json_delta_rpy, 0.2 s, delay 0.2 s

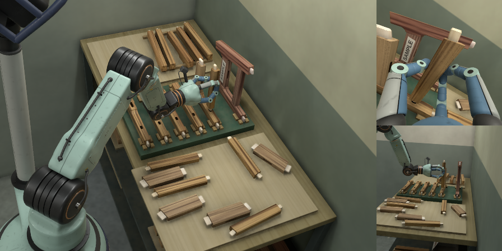R 624 390 200, 98 19 -2, 19 -98 0, 21, tips 0 -28 146, 5 13 139, -6 12 140. Base. Camera -34 -730 1315, 31 62 -72, 92 -39 7

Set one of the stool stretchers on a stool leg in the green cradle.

{"arm": {"position": {"x": 0.7, "y": 0.7, "z": -2.1}, "grip": 0.04}}
